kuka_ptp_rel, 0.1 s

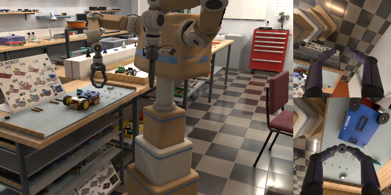R joints 104 65 -126 137 -69 -12 -158, 237 -360 110, 0 1 -100, 71 -70 -1, 18, tips 0 -17 146, 0 17 146. L joints 140 46 -122 127 -75 30 37, 308 307 301, 0 0 -100, 63 78 0, 31, tips 0 24 146, 0 -23 147. Torso joints 607. Base. Camera 907 1163 588, -53 -79 -32, -83 55 2

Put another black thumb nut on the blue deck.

R: PTP_REL {A1 -0.88, A2 -1.80, A3 0.29, A4 -0.73, A5 0.66, A6 -0.20, A7 0.97}
R: GRIP(3.5)
L: PTP_REL {A1 -0.02, A2 -0.01, A3 -0.02, A4 -0.06, A5 0.00, A6 -0.01, A7 -0.06}
L: GRIP(30.9)
